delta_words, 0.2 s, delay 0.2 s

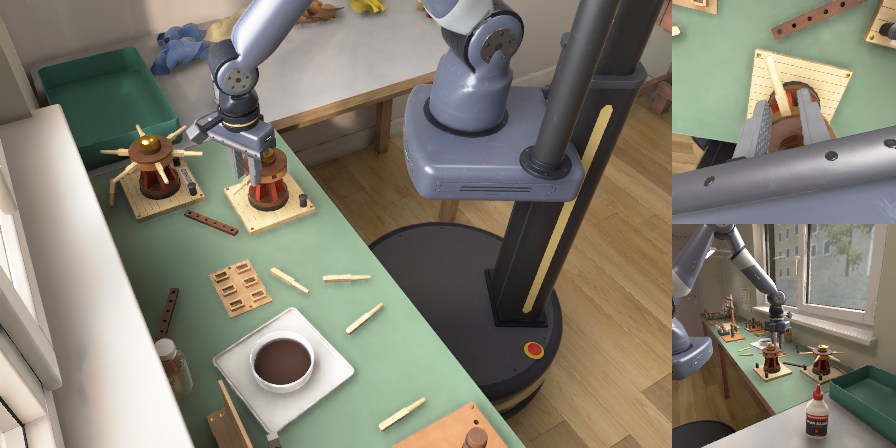R -158 719 824, 0 100 1, -85 0 52, 28. Base. Camera 833, 0 72 70, 100 -1 0

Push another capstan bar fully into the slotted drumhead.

R right 6 up 23 near 14 ccw 9 B500500500
